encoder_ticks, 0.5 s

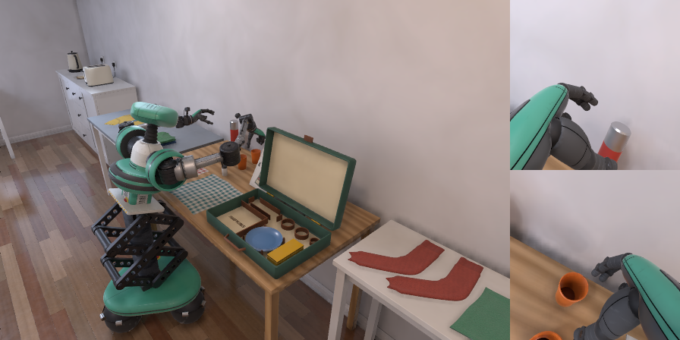R joints 116 24 -85 67 75 -69 48, 722 -62 144, -4 17 -98, 100 1 -4, 80, tips 14 -1 124, 24 94 126, 7 94 126, -10 40 66, -21 39 60. L joints 73 79 -48 128 12 -52 135, 634 268 243, 81 -47 -35, -58 -73 -37, 84, tips 15 3 124, 24 -96 125, 6 -96 125, -10 -40 66, -21 -39 59. Torso joints 116. Base. Camera -465 -1556 973, 55 69 -47, 78 -63 -1
3364,2323,1084,2814,2905,1260,2596,80,14,-1,124,24,94,126,7,94,126,-10,40,66,-21,39,60,2879,2952,1496,3506,2180,1461,3579,84,15,3,124,24,-96,125,6,-96,125,-10,-40,66,-21,-39,59,116,0,0,2048

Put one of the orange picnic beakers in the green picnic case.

3357,2261,1083,2709,2896,1302,2562,80,15,0,124,24,94,126,7,95,126,-10,40,66,-21,39,59,2848,2693,1442,3380,2035,1218,3731,84,15,3,124,24,-96,125,6,-96,125,-10,-41,66,-21,-39,59,115,0,0,2048
